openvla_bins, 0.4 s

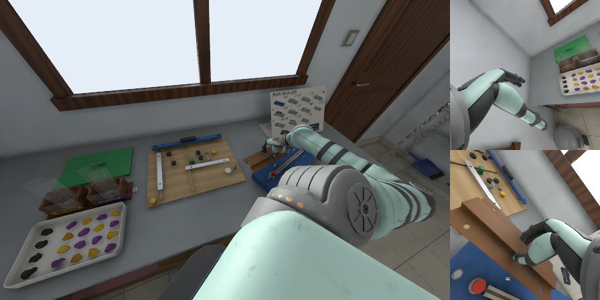R 205 19 715, -6 70 71, -55 -62 56, 25, tips 12 19 105, 20 57 105, 5 57 106. L -496 140 -18, -4 69 72, 79 47 -40, 81, tips 13 10 103, 18 -89 104, 3 -90 105. Base. Head -52 44. Camera 1450, 4 -70 -72

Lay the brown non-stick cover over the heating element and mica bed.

202 117 137 131 118 114 34 128 128 128 128 128 128 128 128 128 128 128 128 128 128 128 255 128 128 128 128 128 128 128 128 128 128 128 128 128 128
